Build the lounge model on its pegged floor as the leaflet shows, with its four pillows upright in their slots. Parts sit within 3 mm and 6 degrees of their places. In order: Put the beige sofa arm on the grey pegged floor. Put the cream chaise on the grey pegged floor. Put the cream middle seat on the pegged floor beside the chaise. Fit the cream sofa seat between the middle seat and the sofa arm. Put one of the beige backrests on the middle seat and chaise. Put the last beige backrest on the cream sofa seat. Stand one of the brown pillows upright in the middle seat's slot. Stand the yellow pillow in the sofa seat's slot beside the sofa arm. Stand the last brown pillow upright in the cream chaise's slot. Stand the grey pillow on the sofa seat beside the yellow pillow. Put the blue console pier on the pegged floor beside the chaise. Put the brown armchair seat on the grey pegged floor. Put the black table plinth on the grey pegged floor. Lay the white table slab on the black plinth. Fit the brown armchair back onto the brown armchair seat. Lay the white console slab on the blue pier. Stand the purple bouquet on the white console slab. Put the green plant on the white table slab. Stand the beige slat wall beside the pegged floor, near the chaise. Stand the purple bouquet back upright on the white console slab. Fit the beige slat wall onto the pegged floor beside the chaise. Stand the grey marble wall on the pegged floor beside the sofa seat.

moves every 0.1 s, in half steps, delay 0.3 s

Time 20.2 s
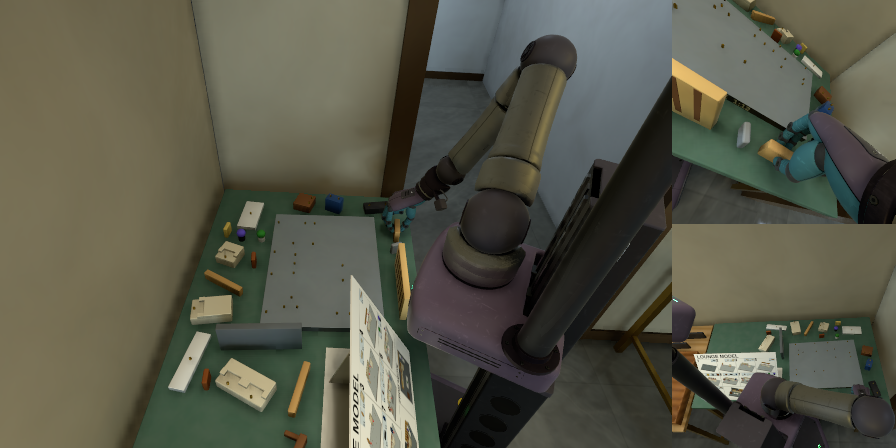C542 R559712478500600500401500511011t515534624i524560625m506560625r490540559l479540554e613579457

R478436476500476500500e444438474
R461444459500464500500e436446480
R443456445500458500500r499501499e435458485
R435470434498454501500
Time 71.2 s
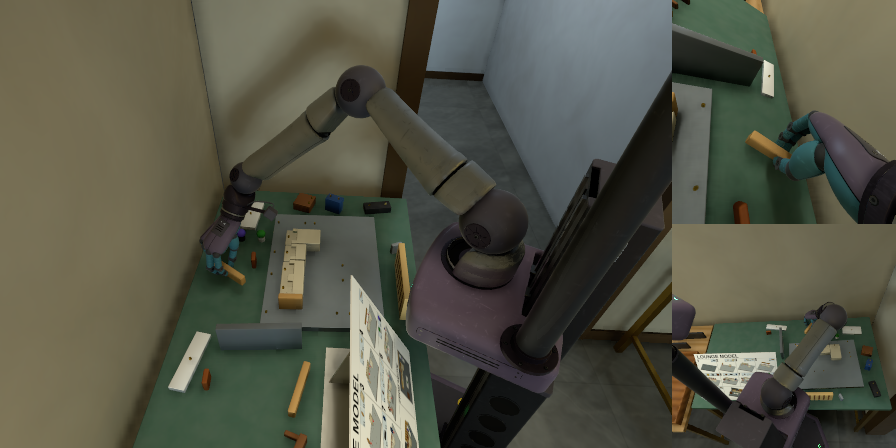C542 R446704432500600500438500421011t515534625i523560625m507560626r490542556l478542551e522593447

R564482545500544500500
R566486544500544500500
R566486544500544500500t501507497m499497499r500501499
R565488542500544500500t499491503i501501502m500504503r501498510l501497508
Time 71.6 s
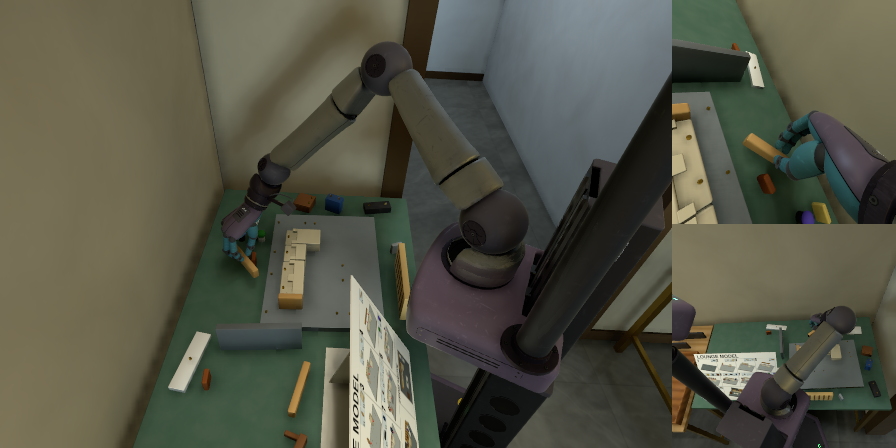C542 R456700439500600500419500441000t516545622i523555624m506554623r490542556l478542551e534583451

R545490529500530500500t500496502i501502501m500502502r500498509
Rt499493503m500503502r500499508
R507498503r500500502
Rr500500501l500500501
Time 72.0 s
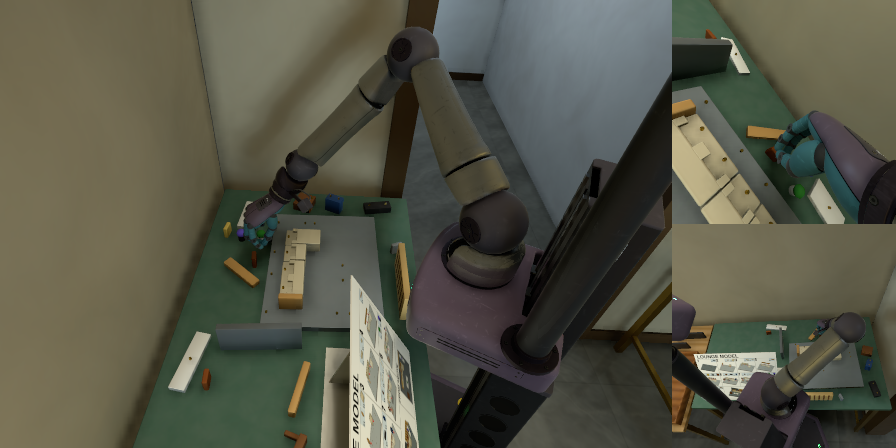C542 R468697447500600500406500465000t516543623i523556625m506554624r490540561l479540555e546577455

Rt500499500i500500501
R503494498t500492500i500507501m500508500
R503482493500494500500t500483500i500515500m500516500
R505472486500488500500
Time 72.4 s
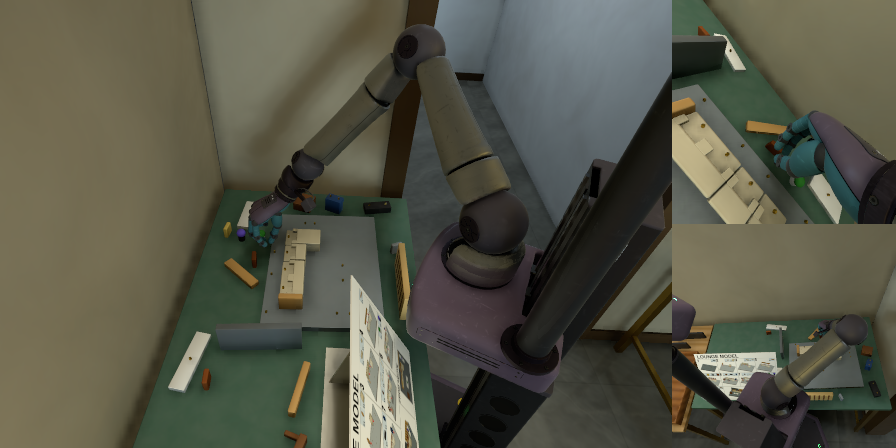C542 R469697448500600500405500468004t515538625i524557625m506556625r490540566l479539559e549576456

R508468477500478500500
R511472465500470500500
R515478452500460500500
R516484444500456500500
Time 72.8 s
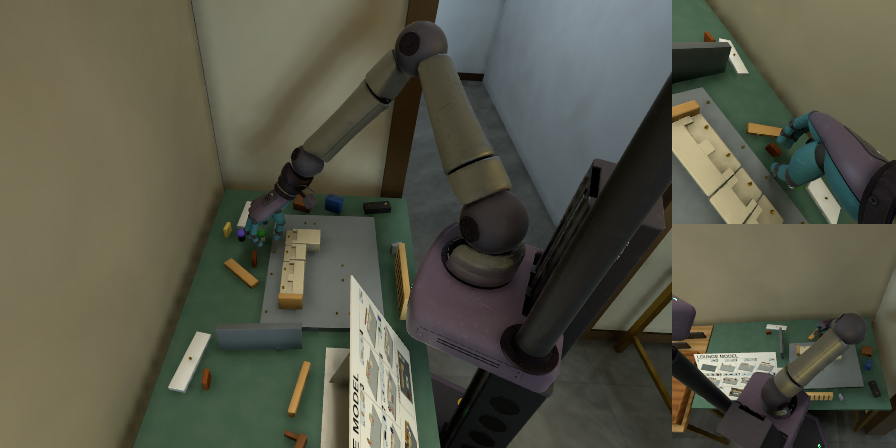C542 R469694447500600500407500464033t515523625i524571625m506571625r490540566l479539560e549574455

R518490440500454500500
R518494440500454500500
R518496440500454500500
R518498440500454500500
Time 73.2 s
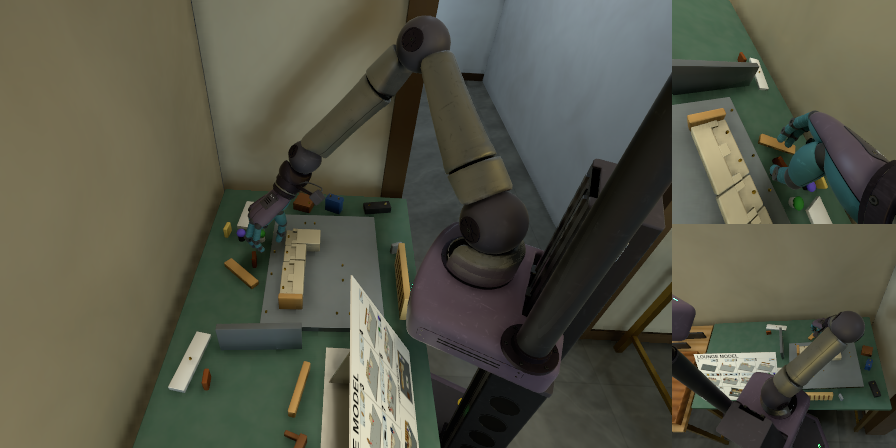C542 R472690438500600500418500443036t515521625i524572625m506572625r490540566l479539560e549571452

R517500438499454498500
R517500438499454498500
R518500440499454498500
R520500439500454500500
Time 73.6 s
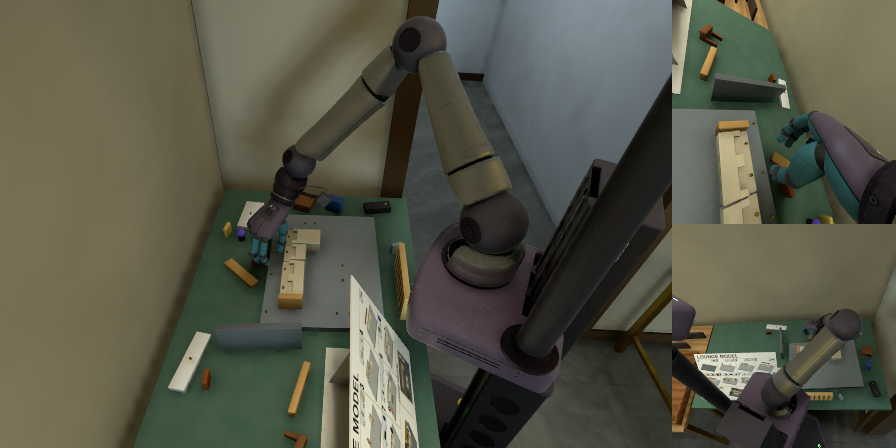C542 R475690428499600500437500422036t515521625i524572625m506572625r490540566l479539560e547571451

R520500439500454500500e470502482
R519500437500454500500e466504480
R517500438500454500500e466504480
R518500440500454500500e467506482
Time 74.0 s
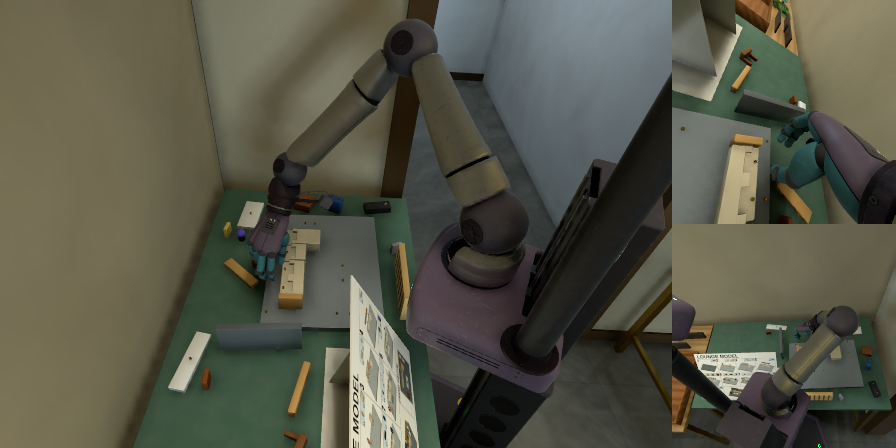C542 R478690417500600500462500408036t515521625i524572625m506572625r490540566l479539560e543572449

R518500440500454500500e466506480
R518500440499454498500e465508479
R518500440499454498500e464506474
R518500440500454500500
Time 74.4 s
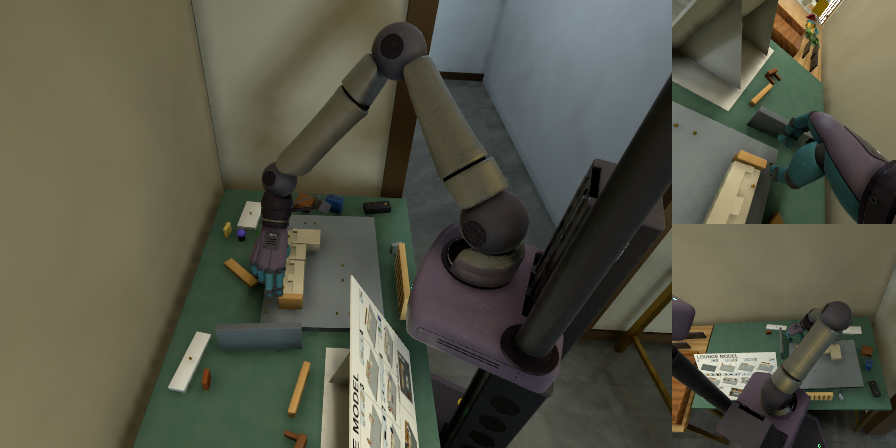C542 R481691406500600500490500401036t515521625i524572625m506572625r490540566l479539560e537572446

R520500439500456500500
R520502439500456500500
R518502440500454500500
R518502440500454500500
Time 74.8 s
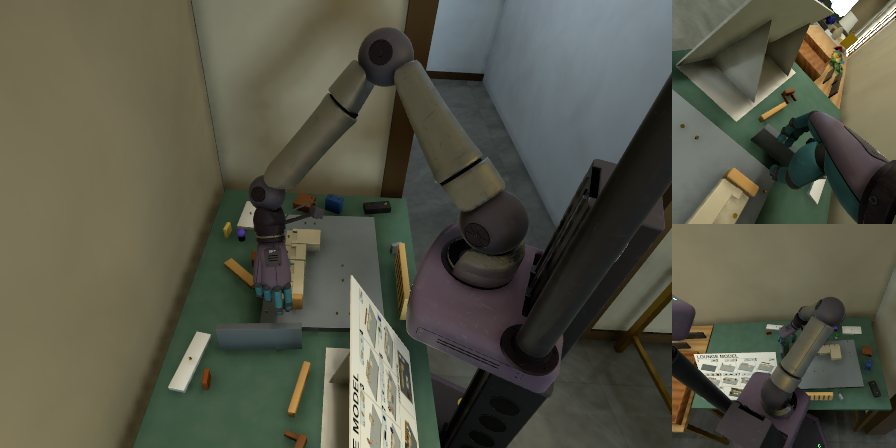C542 R483691395500600500518500402036t515521625i524572625m506572625r490540566l479539560e531574441

R518504440500454500500
R518506440500454500500
R518508440500454500500
R518508440500454500500
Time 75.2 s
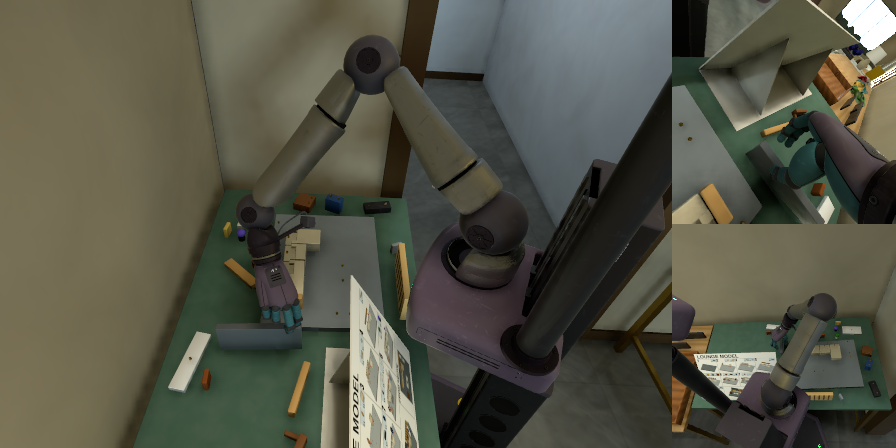C542 R486691384500600500545500411036t515521625i524572625m506572625r490540566l479539560e525575436

R520512442500454500500
R521514443500454500500
R519520444500454500500
R517524446500454500500
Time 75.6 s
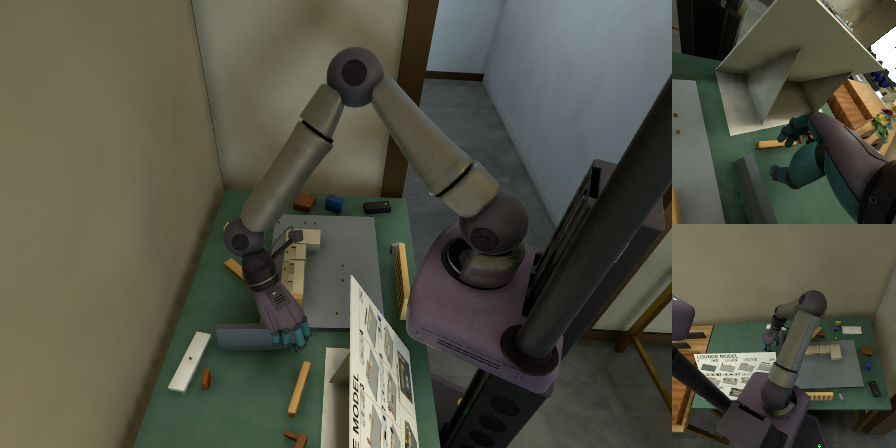C542 R489693373500600500568500427036t515521625i524572625m506572625r490540566l479539560e517578429

R517532451500454500500
R514538458500456500500
R511540470500460500500
R509538481500468500500
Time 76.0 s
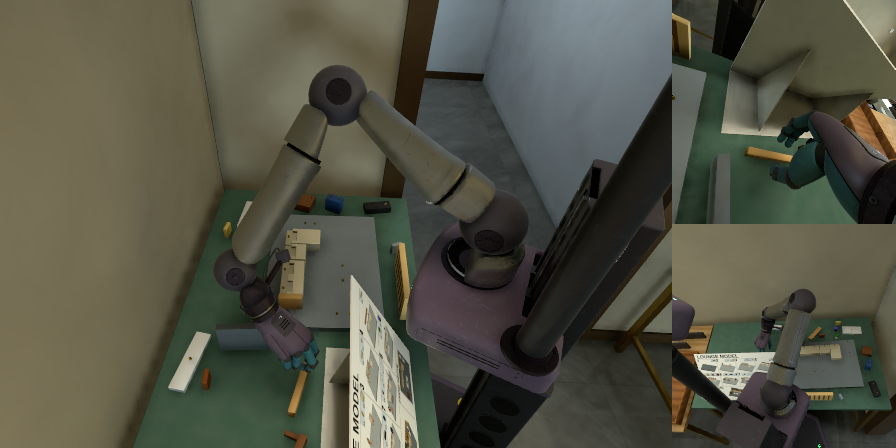C542 R492697363500600500586500449036t515521625i524572625m506572625r490540566l479539560e510582420

R506532491500476500500
R505524496500486500500
R503514498498492501500
R503506500
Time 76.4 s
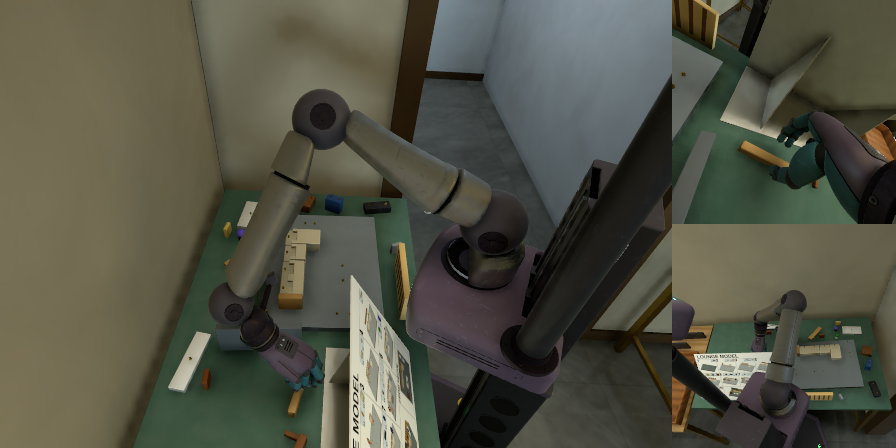C542 R494704358500600500596500471036t515521625i524572625m506572625r490540566l479539560e503589412

hold
hold
R503512500
R504526502500502500500t500505500i500496500m500496500
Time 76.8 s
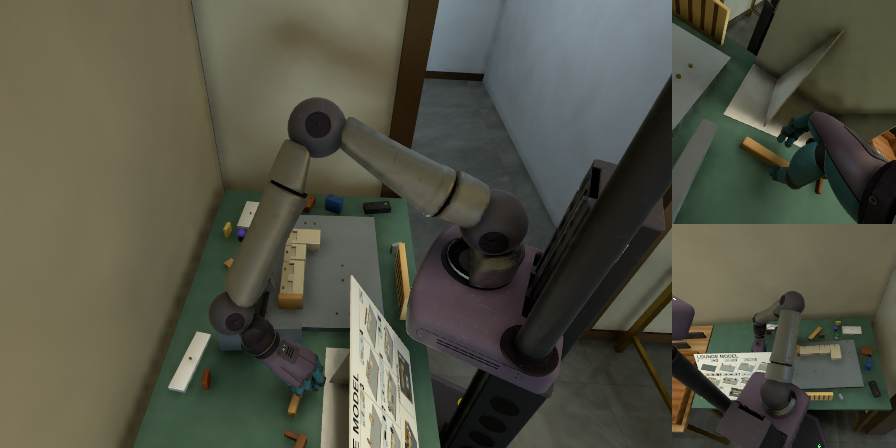C542 R494707358500600500597500476036t515521625i524572625m506572625r490540566l479539560e502592410

R504534502t501509499i500497500m500497499
R504534502t500504500i500497500m500497500
R503528500501500502500t500508498i500497499m500496499r500500499l500500499
R503522500t500498500i500499500m500499500r500500501l501500500
R503512500t500498500
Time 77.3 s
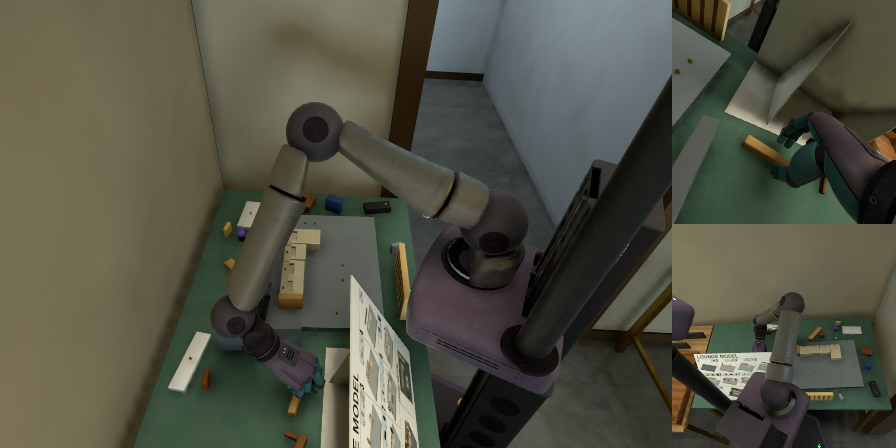C542 R494710358500600500597500475029t515525625i524569625m506569625r490540566l479539560e500594410

Rr500500501
R501500502500500500500
Rt500504500i500495500m500496500
hold
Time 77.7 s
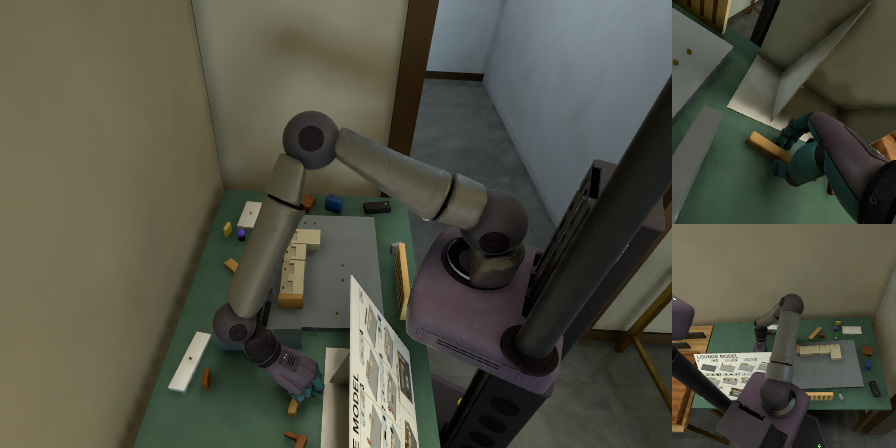C542 R494715358500600500597500475025t515527624i524568625m506567625r490540566l479539559e499597409

R503498500t500504500i500495500m500496500
Rt500504500i500495500m500496500
Ri500495500m500496500
Rt500504500i500495500m500496500
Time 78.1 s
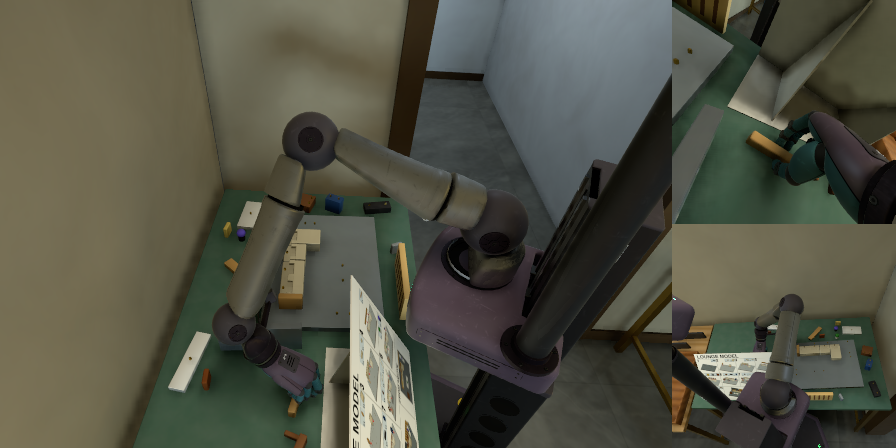C542 R494715358500600500597500475019t515530624i524564625m506564625r490540567l479539560e499598409

Rt500499500i500500499m500496500
Rt500504499i499497499m500499499r500500499
Rt501514496i499493498m500495498r500500497l500500498
Rt502523492i498489497m500492496l500500497
Rt503524491i498488496m500490495r500500497
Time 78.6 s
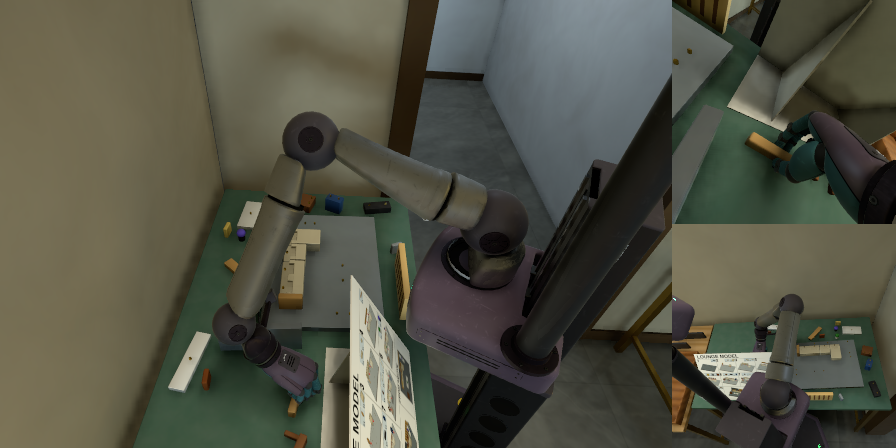C542 R494715358500600500597500475014t515531625i524560626m506560625r490540567l479539560e499597409

Rt503524491i498487495m499489495r500500497l501500497
Rm499489495r500500497
Rr500500497l501501498
Rr500500497l500500498
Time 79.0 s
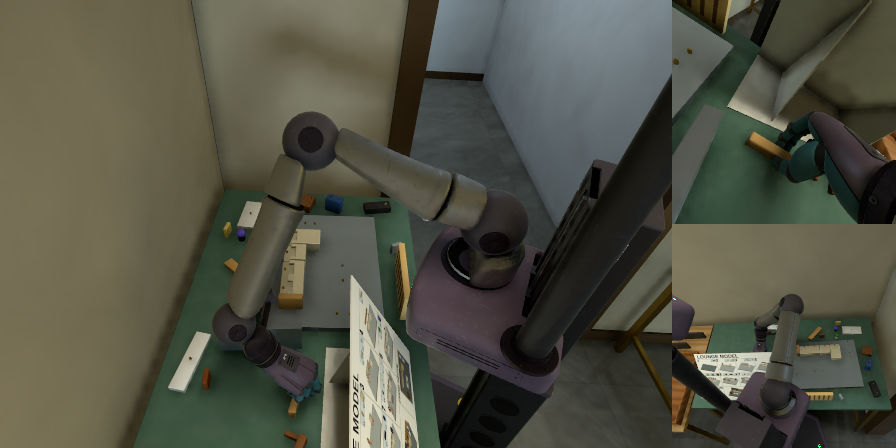C542 R494715358500600500597500475011t515534624i524559626m506560625r490540563l479539557e499597409

hold
R503496500r500501497l500500498
R503478500
R503460500500502500500
R502446503500512500500r499501499l500501499
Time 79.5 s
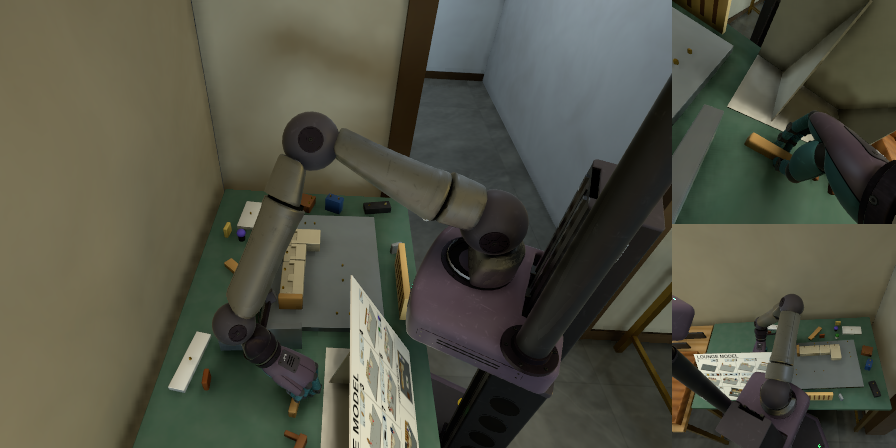C542 R494715358500600500597500475011t515533624i525558625m506560625r490540559l479539554e499598409

R502444506500524500500e524454520
R499442513500534500500
R500440520500540500500r500502499l500501499
R500442527500544500500
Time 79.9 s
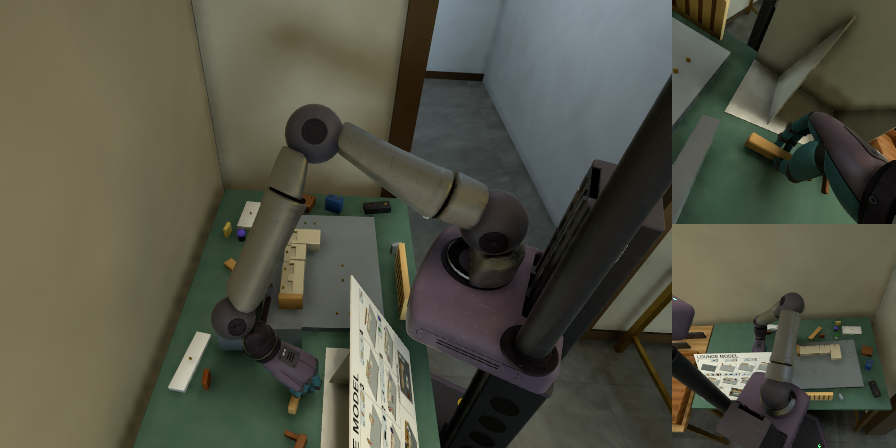C542 R494710358500600500596500473011t515533624i525558625m506560625r490541557l479540552e501593410

R499444533500546500500
R498450538500546500500
R496456545500544500500
R496464552500544500500
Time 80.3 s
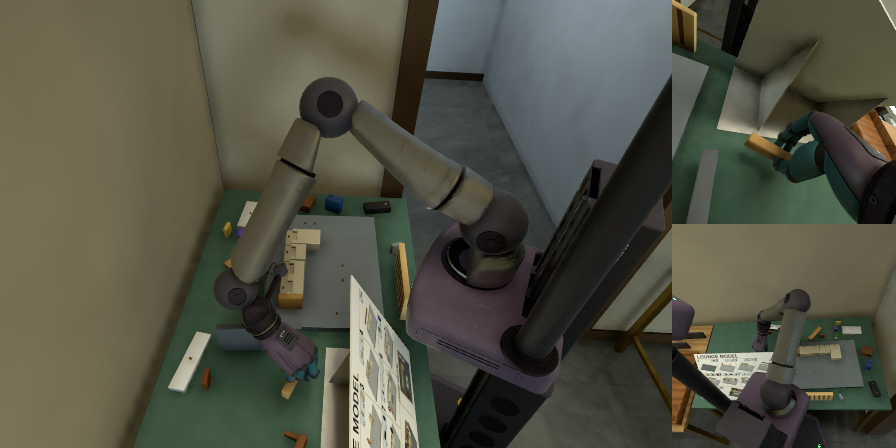C542 R494699361500600501588500452011t515533624i525558625m506560625r490543556l478541551e507584416

R495468555498544501500
R495472558498546501500
R494476561500546500500
R496482562500546500500
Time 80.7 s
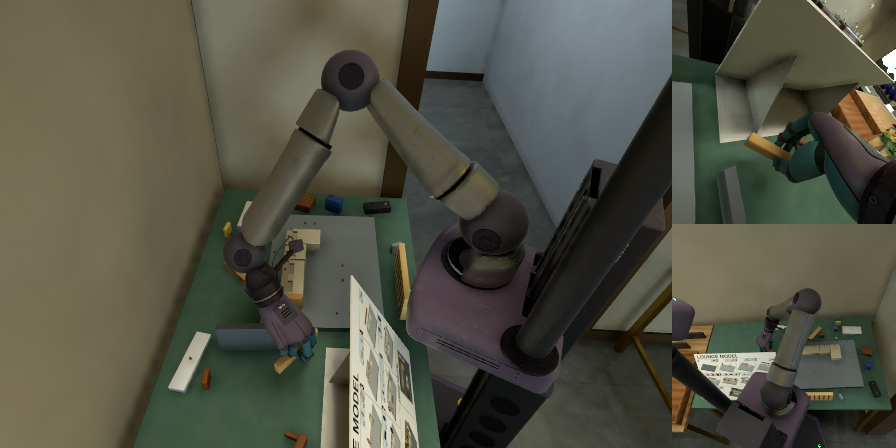C542 R493691368500600501571500429011t515533624i525558625m506560625r490543556l478541551e516576425

R494486563500544500500
R496490562500544500500
R494490563500544500500
R494494563500546500500
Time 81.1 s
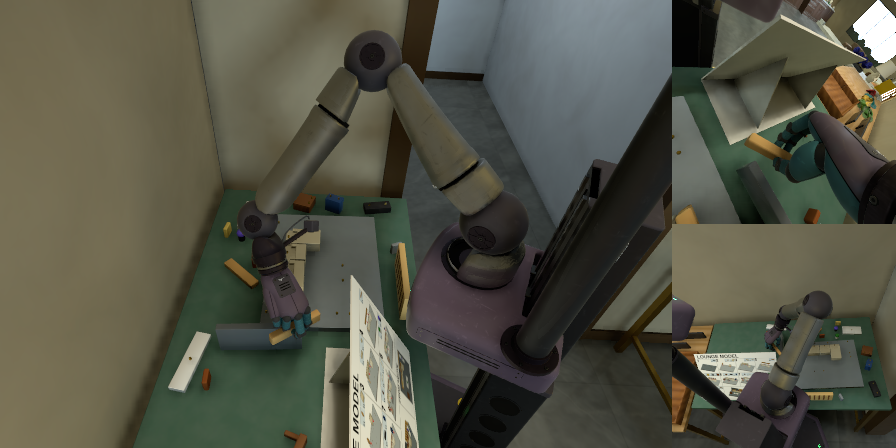C542 R491687379500600500548500412011t515533624i525558625m506560625r490543556l478541551e526571433

R494496563500546500500
R494498563500544500500
R494498563500544500500
R494498563500544500500t504524490i497487495
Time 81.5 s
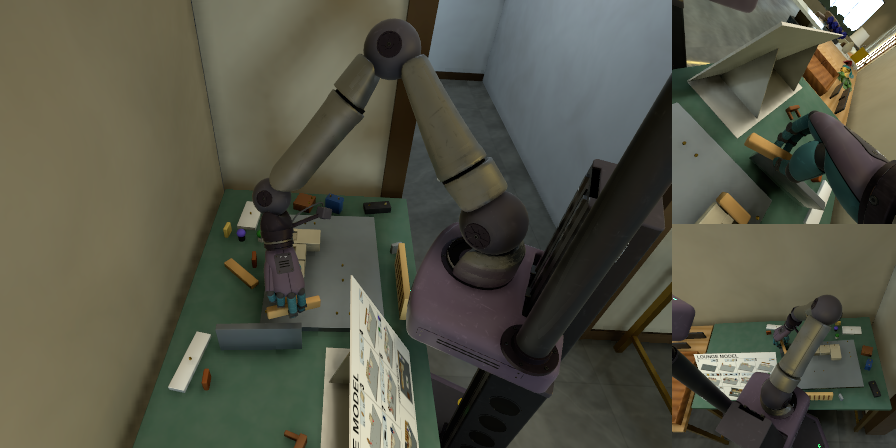C542 R490686390500600500522500403011t515533624i525558625m506560625r490543556l478541551e534569439

R494498563501546502500e537490518
R496498562501546502500e535490514
R496500562501546502500e535492514
R494500563500544500500e535496514
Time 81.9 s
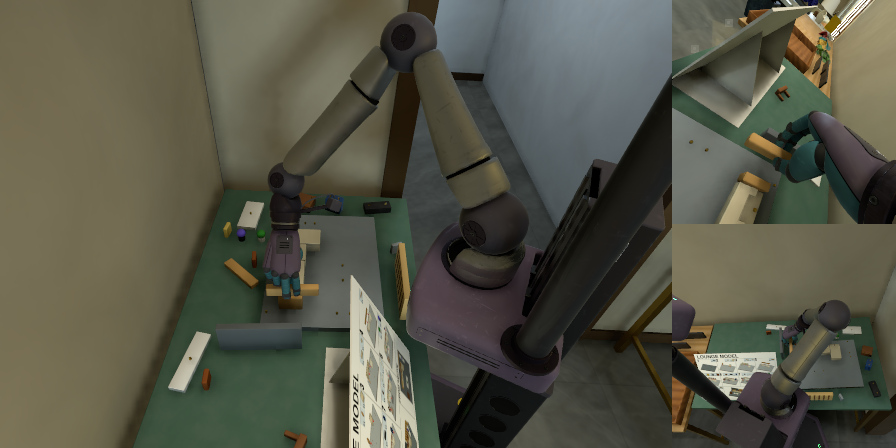C542 R488686401501600500495500400011t515534624i525558625m506560625r490543556l478541551e541567444

R493500562500544500500e532498514
R493498562501544502500e532498514
R494500563501546502500e531496512
R494500563501546502500
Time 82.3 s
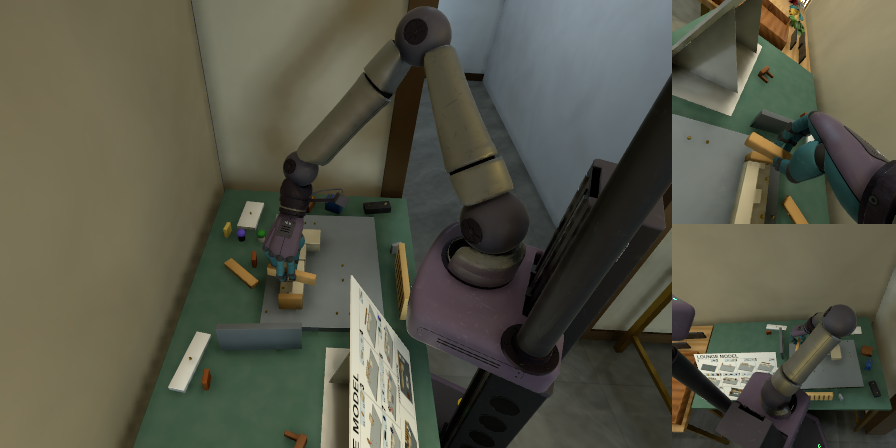C542 R487686413500600500467500406010t515534624i525559625m506560625r490543556l478541551e548566446

R494502563500546500500
R493502562500544500500
R493504562500544500500
R494506561501544502500
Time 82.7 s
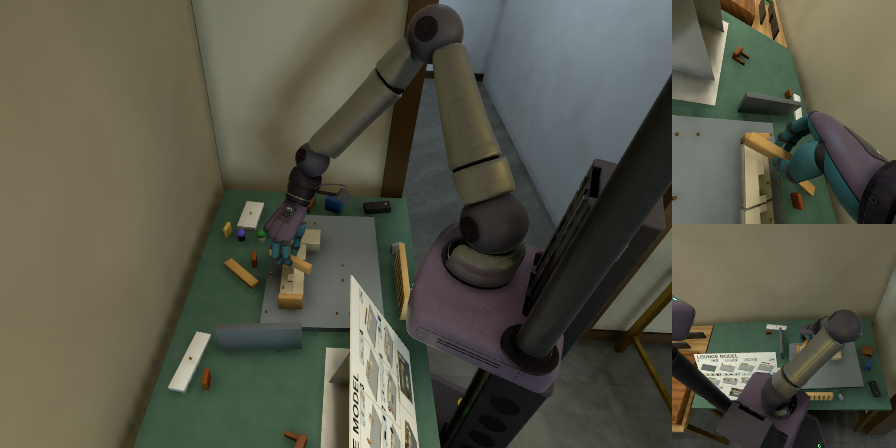C542 R485686424500600500442500418010t515534624i525559625m506560625r490543556l478541551e553565449

R494508561501546502500
R494510561501546502500
R494512561500546500500
R493518559500544500500
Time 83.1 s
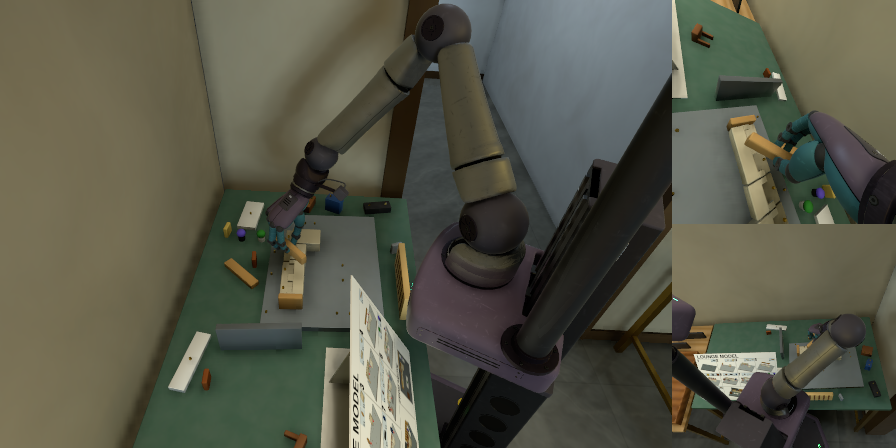C542 R484687435500600500422500437010t515534624i525559625m506560625r490543556l478541551e557566451

R495522558500544500500
R496530552501546502500
R497536547501544502500
R497540534500540500500
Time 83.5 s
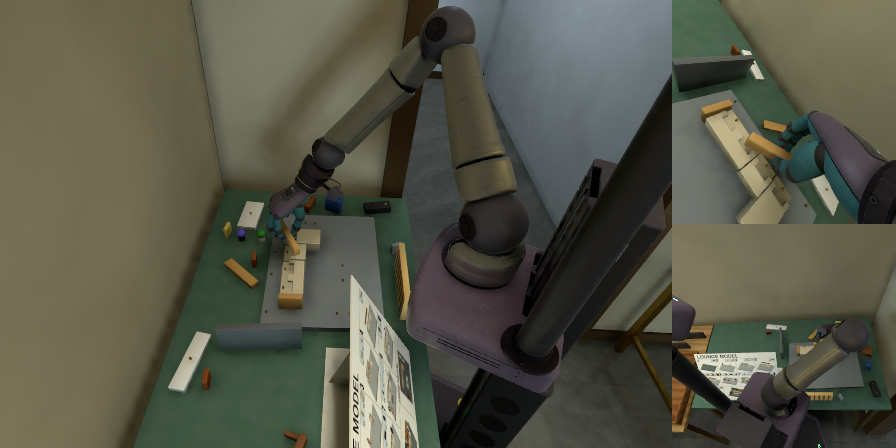C542 R482689446500600500408500462010t515534624i525559625m506560625r490543556l478541551e560568453

R499540523500534500500
R500534510503526500500
R500526503503518500500
R502514499
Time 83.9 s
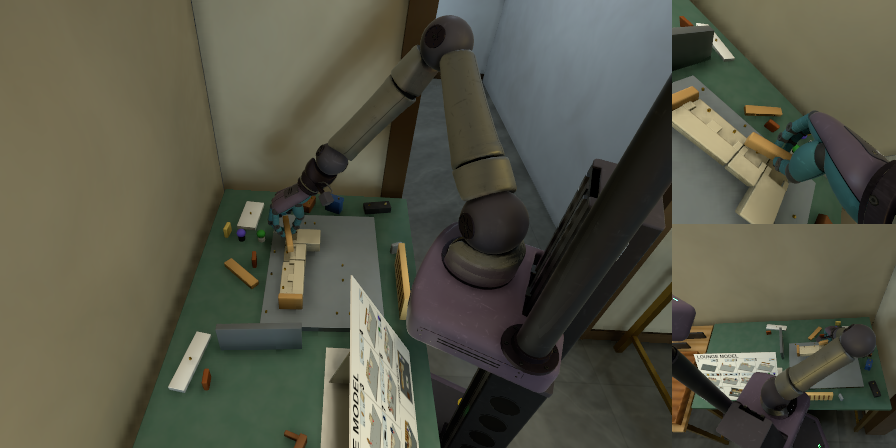C542 R482695455500600500401500488010t515534624i525559625m506560625r490543556l478541551e562573458

R500506497
hold
hold
hold
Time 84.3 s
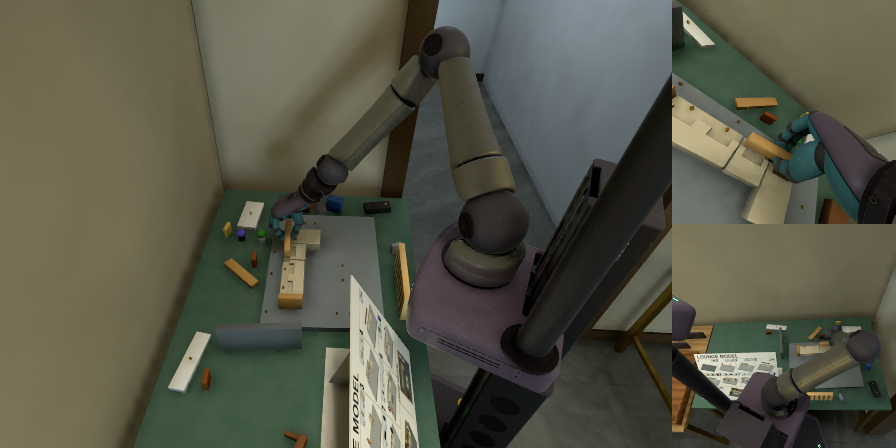C542 R481701457500600500400500501010t515534624i525559625m506560625r490543556l478541551e563579463

Rt504523491
hold
hold
hold
hold
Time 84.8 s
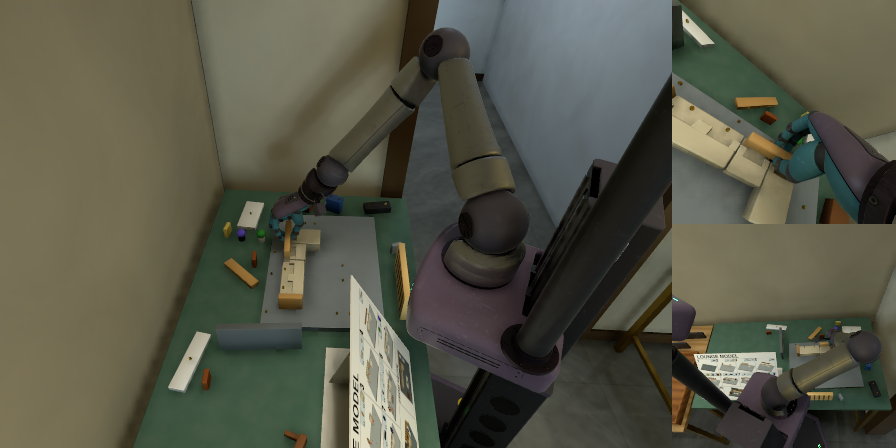C542 R481701456500600501400500501010t516534624i525559625m506559625r490543556l478541551e563580463

R502502499498500501500
R500504500495502504500
R500506500496504505500
R500510500
R502512499
R502512499498500501500
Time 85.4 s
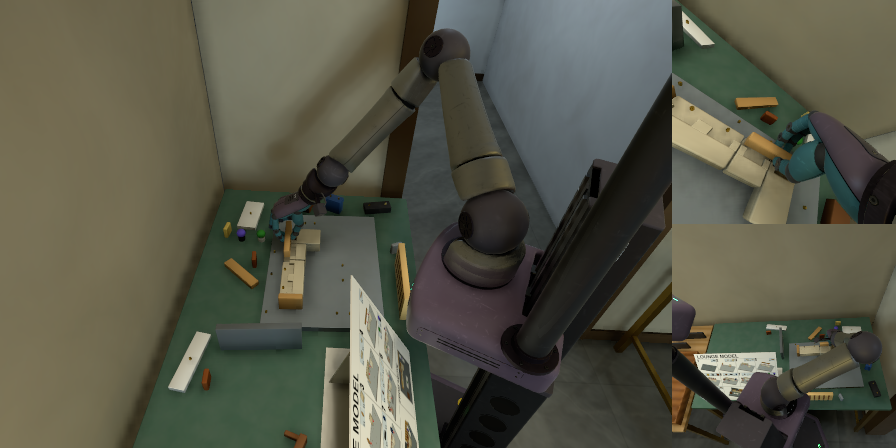C542 R481701456499600500400499501010t516534624i525559625m506559625r490543556l478541551e564581464

R502512499
R502512499
R502510499
R502498499
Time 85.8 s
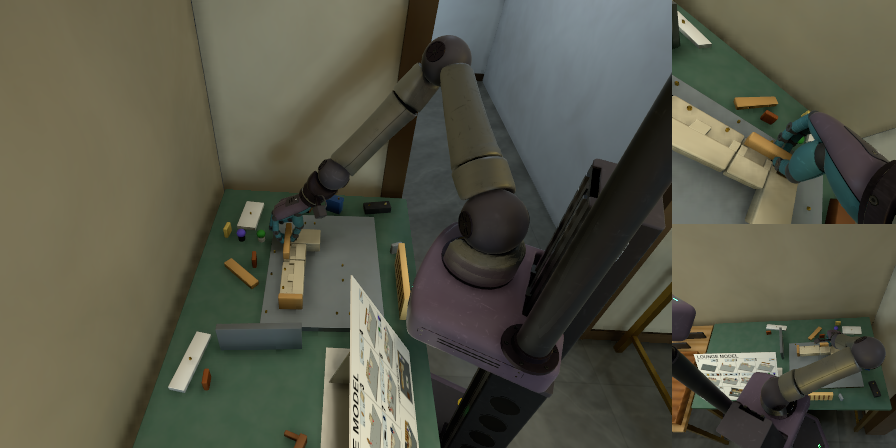C542 R481704457498600498400498503010t516534624i525559625m506559625r490543556l478541551e566585466

hold
hold
hold
hold
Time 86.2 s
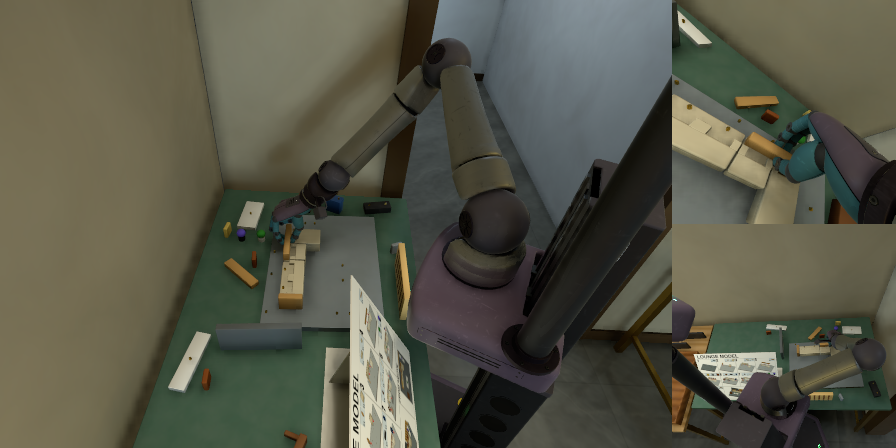C542 R481704457497600498400497502010t516534624i525559625m506559625r490543556l478541551e566586467

hold
Rt502516495i497491497m500493497
Rt501504499i499498499m500498499
Rt500498500i500501500m500501500
Rt500497500i501503500m500504500
Rt500494500i501507500m500506500r500500501l500500501
Rt500494500i500508500m500506500r500498504l500499503
Rt500497500i499505500m500503500r500499503l501497504
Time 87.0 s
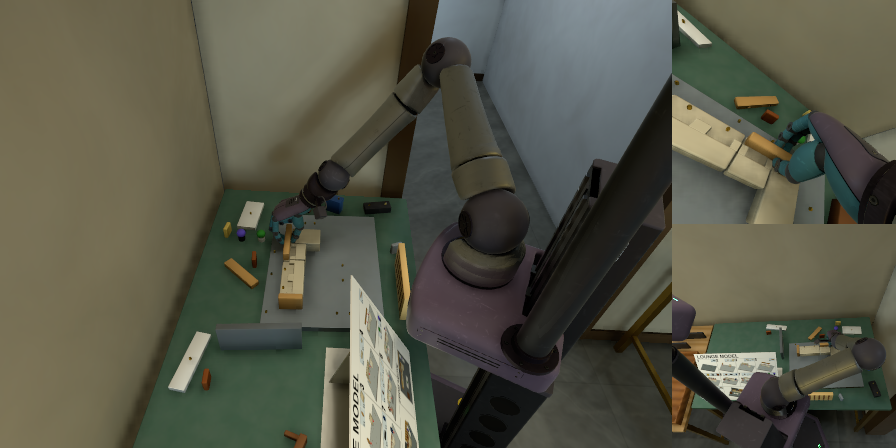C542 R481704457498600498400498502014t516531624i524560626m506561625r490543556l478541551e566585467

Ri499501500r500498506l501498505
Rr500500504l500499503
Rr500500504l500500502
Rr500500502l501500502
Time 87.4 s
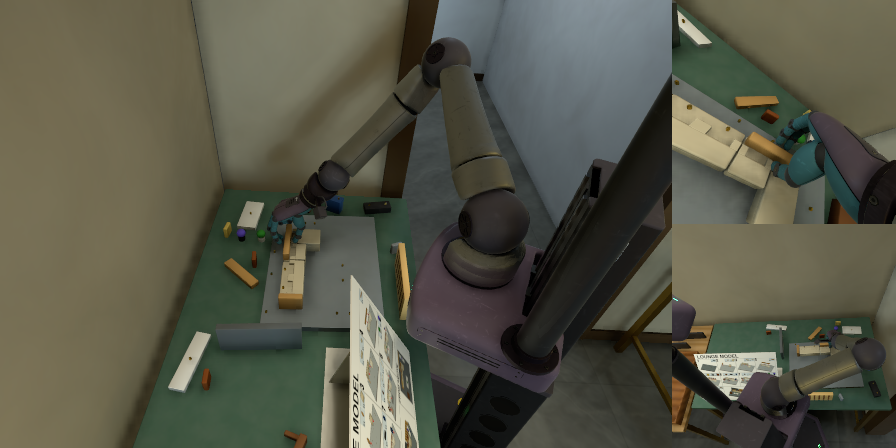C542 R481704457498600498400498503026t515526624i524568626m506567625r490541559l478539554e566585467

Rr500500502l501500502
Rr500500502
Rl500500502
R502494499r500499501
R502476499
R498460497500498500500
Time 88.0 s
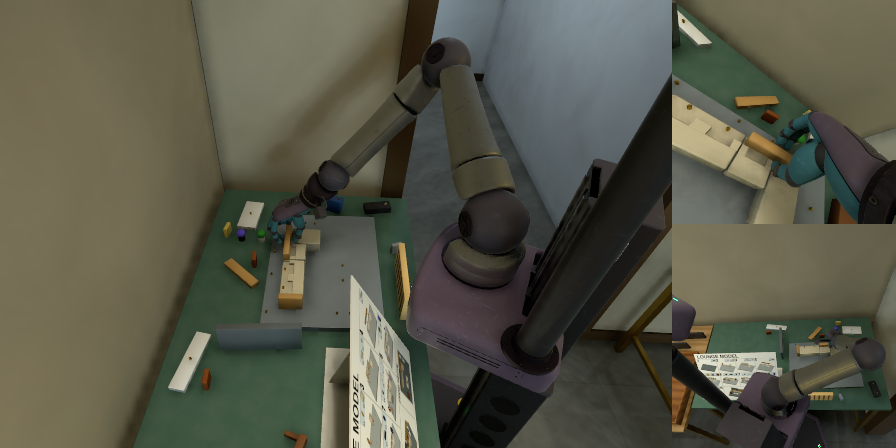C542 R481704457498600498400498503025t515526624i524567625m506567625r490541565l479539559e566585467

R487452492502488499500
R475456486502478499500t500495500i500505500m500506500
R456468480502468499500
R445482475502462499500
